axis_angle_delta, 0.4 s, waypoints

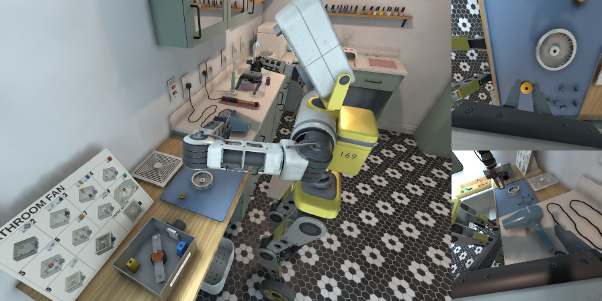R 442 -464 240, 14 81 -57, 98 -17 0, 110. L 387 42 107, 0 -1 -100, 98 -22 0, 24. Base. Camera 101 685 773, 29 -71 -64, -93 -38 0

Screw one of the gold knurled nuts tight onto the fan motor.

right position: 0.0 0.0 0.0
left position: 0.1 15.0 0.0; rotation: 0.01 0.02 1.00 21.0; gripper: 0.0
base: 0.0 0.0 0.0
